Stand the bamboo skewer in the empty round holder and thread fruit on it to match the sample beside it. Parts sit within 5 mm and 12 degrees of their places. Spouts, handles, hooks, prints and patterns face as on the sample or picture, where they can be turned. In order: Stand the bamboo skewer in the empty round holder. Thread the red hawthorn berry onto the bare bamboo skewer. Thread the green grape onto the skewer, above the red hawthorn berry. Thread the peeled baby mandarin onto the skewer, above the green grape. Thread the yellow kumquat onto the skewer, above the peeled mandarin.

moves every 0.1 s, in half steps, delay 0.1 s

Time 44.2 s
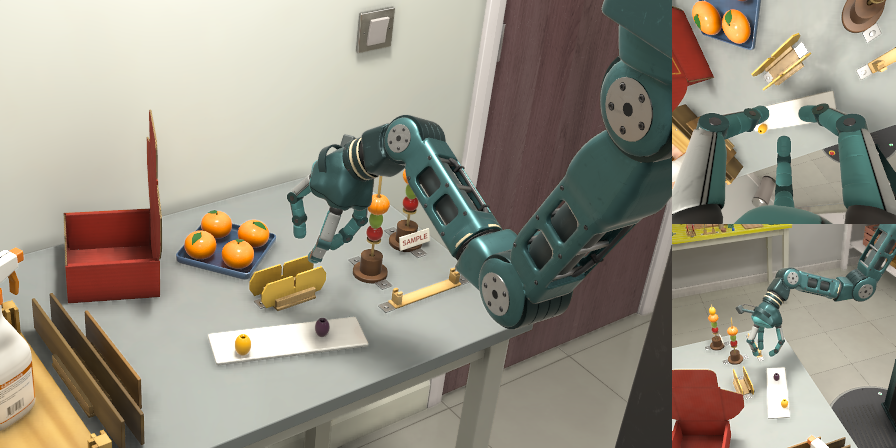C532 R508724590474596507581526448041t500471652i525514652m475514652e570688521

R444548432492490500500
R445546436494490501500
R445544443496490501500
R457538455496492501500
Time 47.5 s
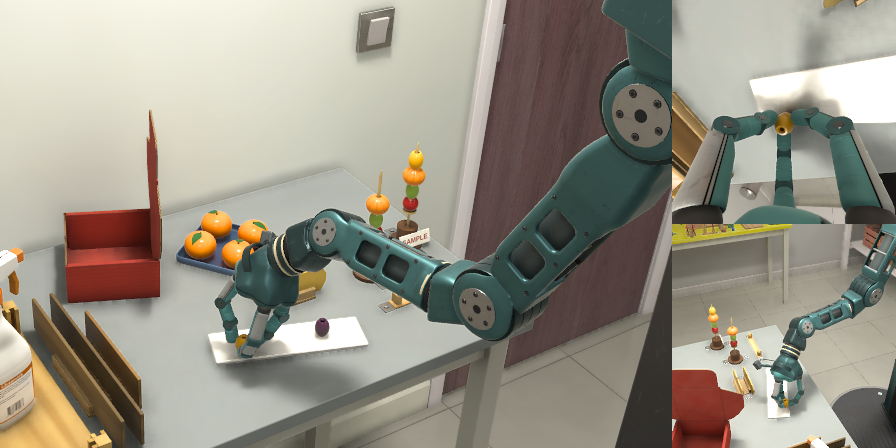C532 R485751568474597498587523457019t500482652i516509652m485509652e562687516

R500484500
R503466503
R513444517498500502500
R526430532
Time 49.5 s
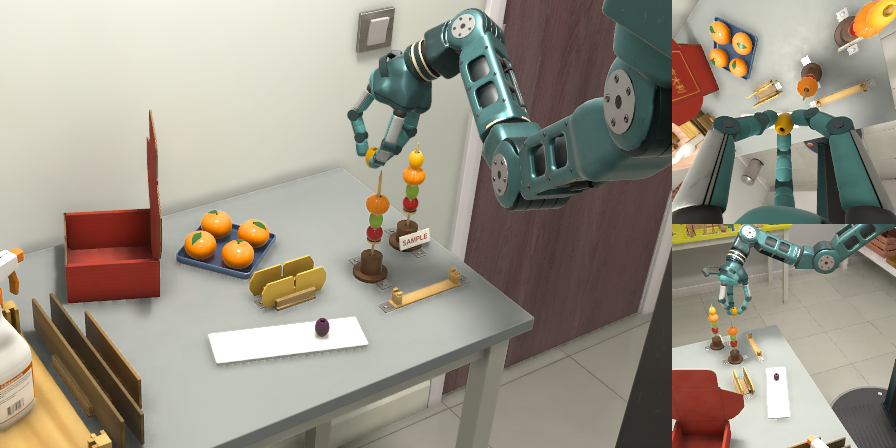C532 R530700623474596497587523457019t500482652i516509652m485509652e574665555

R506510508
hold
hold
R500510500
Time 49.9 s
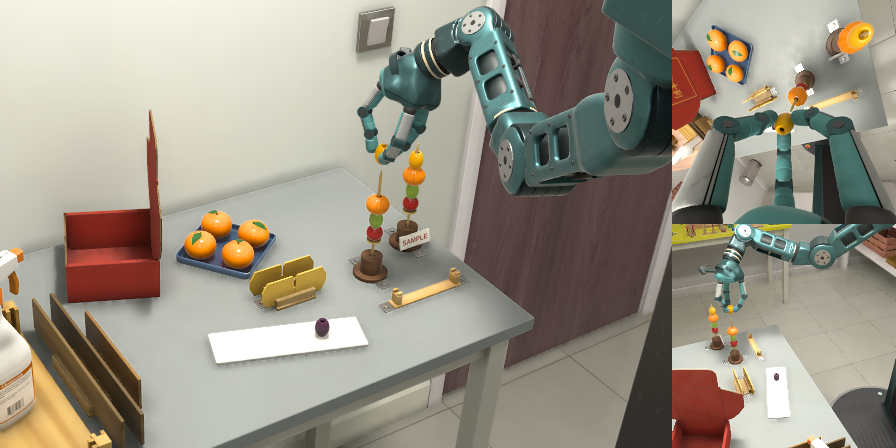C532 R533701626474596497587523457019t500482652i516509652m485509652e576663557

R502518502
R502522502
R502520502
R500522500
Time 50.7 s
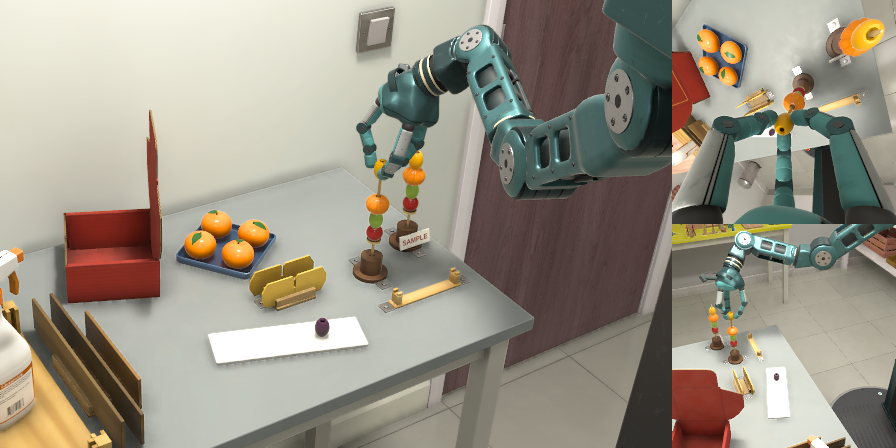C532 R533710627474596498587523457019t500482652i516509652m485509652e576665556

R497542497
R498536500
R500526500
R500514500
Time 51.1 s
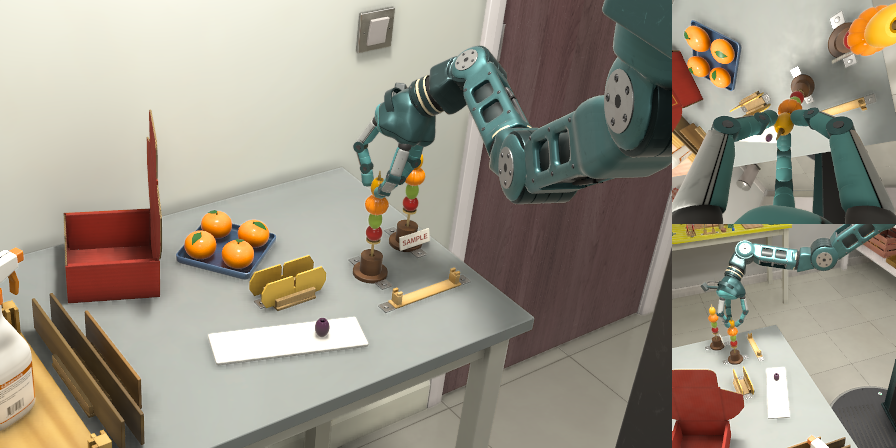C532 R533717627473596498587523457018t500482652i515509651m485509652e576665556

Ri491494496
R500508498
R500500498
hold
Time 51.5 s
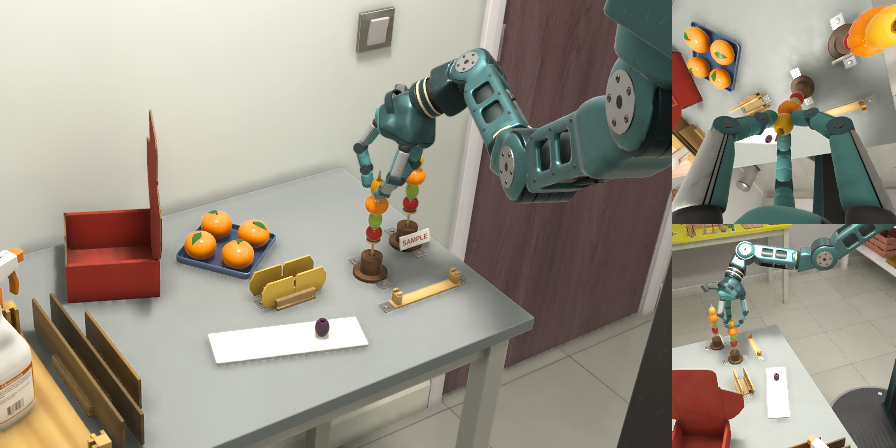C532 R533717626473596498587523457019t500482652i515509652m485509652e576665555

hold
hold
Rt500505498i494496498m506496498
Rt500501500i499499500m501499500
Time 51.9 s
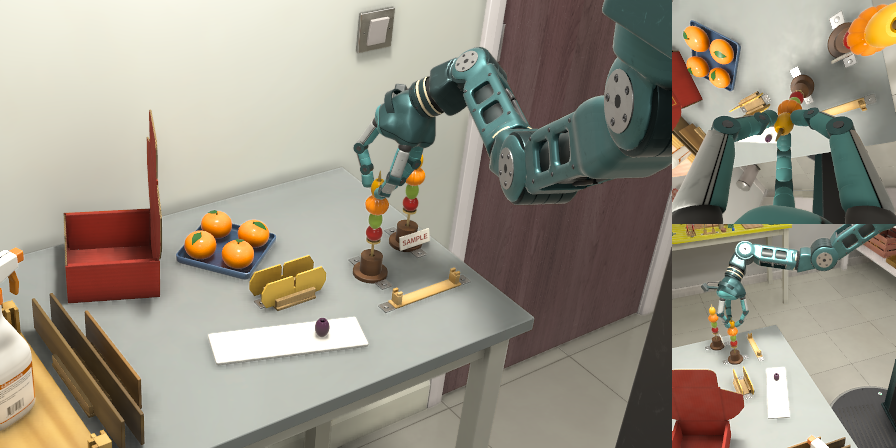C532 R533717626474596498587523457019t500482652i516509652m485509652e576665555

Rt500499500i501500500m499500500
Rt500498500i501501500
Rt500498499i502501499m498501499
Rt500498500i502501500
Rt500495500i505503500m495503500
hold
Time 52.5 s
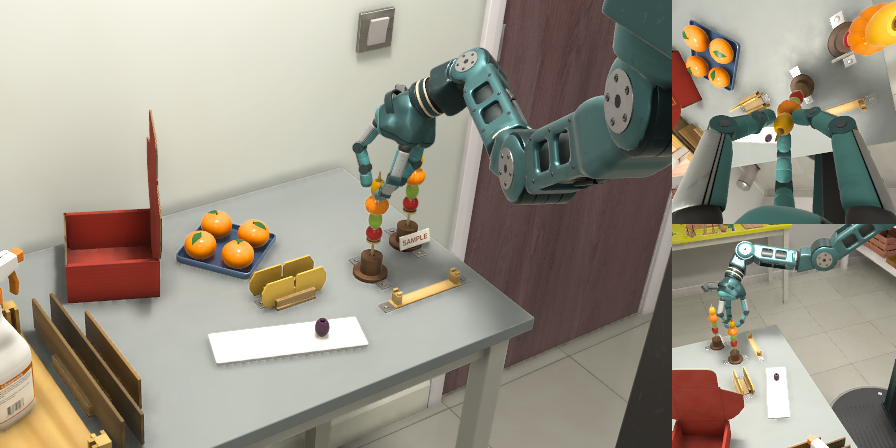C532 R533717626474596497587523457024t500479652i518510652m483510651e576665555

Rt500497500
hold
hold
hold
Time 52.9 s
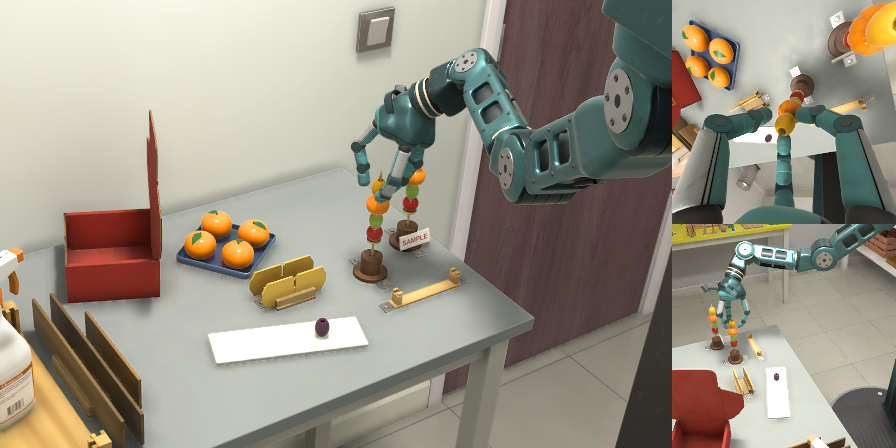C532 R533717626474596497587523457033t500475652i522513652m479512652e576665555

hold
hold
R500488500
R500474500
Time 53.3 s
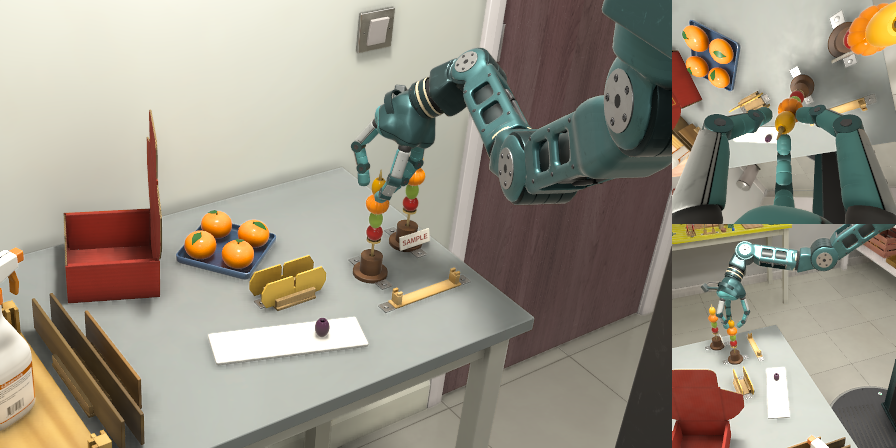C532 R533717626474596497587523457033t500475652i522513652m479512652e576665555

R500454500
R500436498
R505422487
R510422472
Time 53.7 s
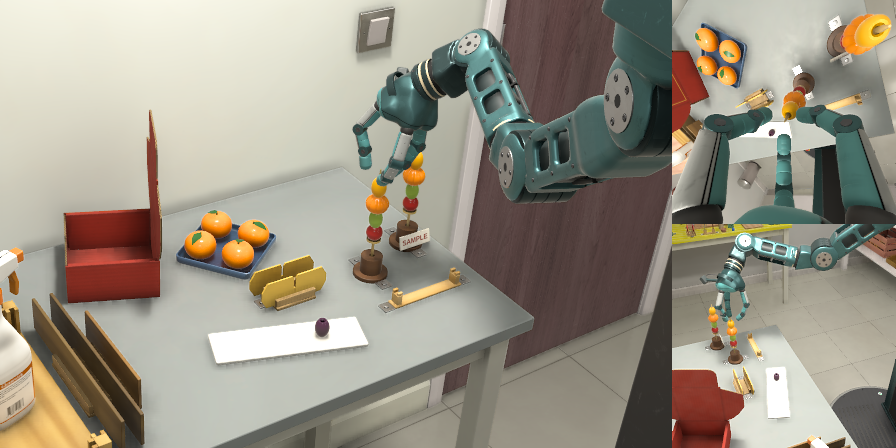C532 R533707626474596498587523457033t500475652i522513652m479512652e576665556

R519442453
R526464440
R522480448
R514490464
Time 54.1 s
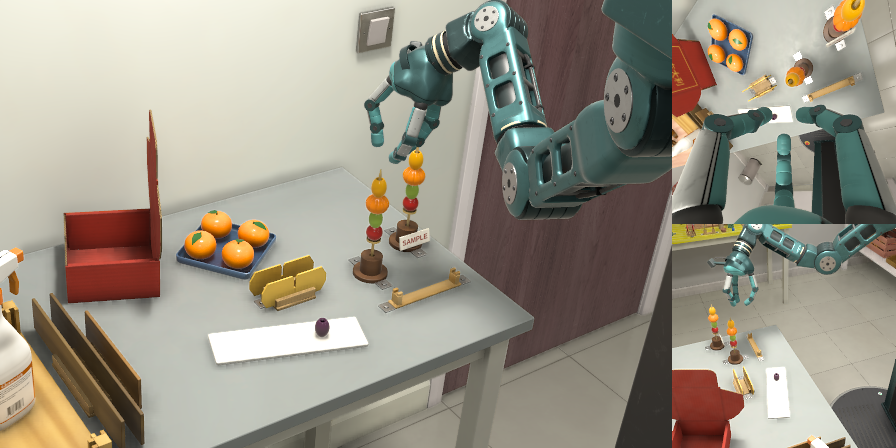C532 R537694617474596498587523457033t500475652i522513652m479512652e577670551

R506496483
R501500496
hold
hold
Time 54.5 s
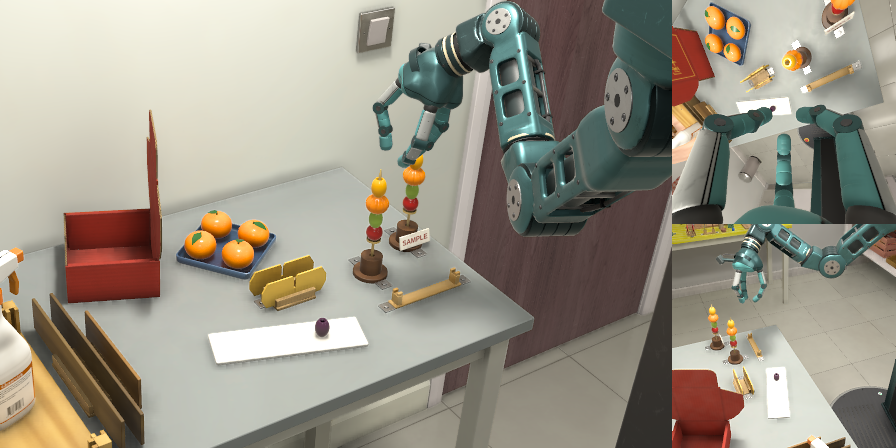C532 R539693612474596498587523457033t500475652i522513652m479512652e579673549

hold
hold
hold
hold
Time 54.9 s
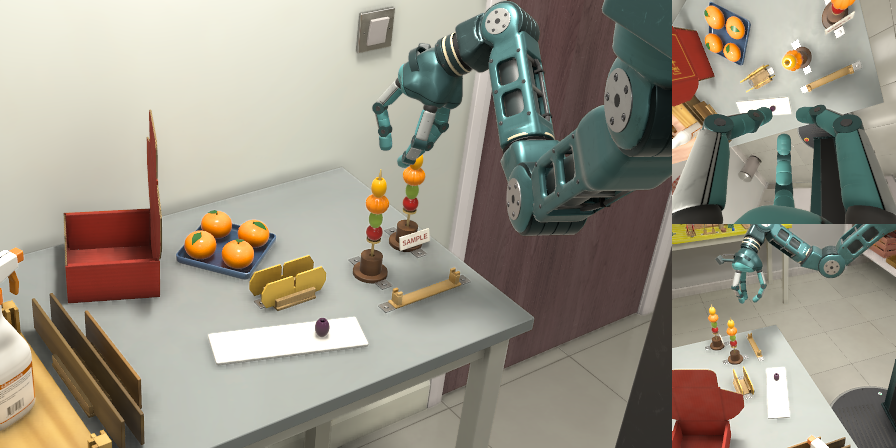C532 R539693612474596497587523457033t500475652i522513652m479512652e578673549

hold
hold
hold
hold
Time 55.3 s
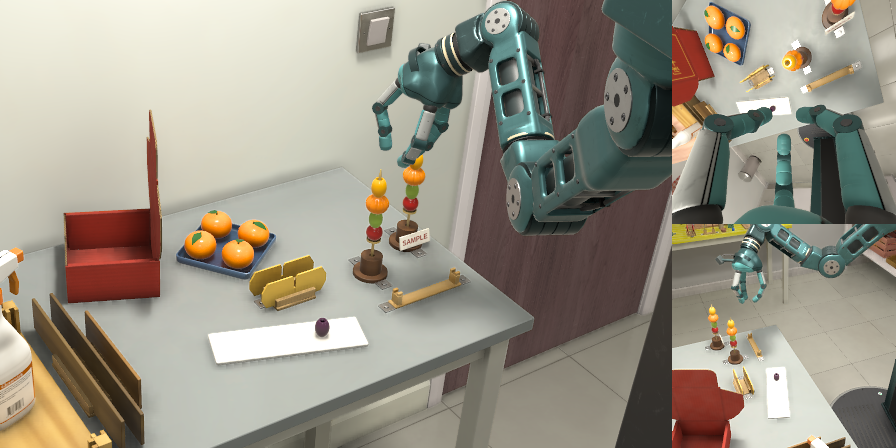C532 R538693612474596497587523457033t500475652i522513652m479512652e578672549

done
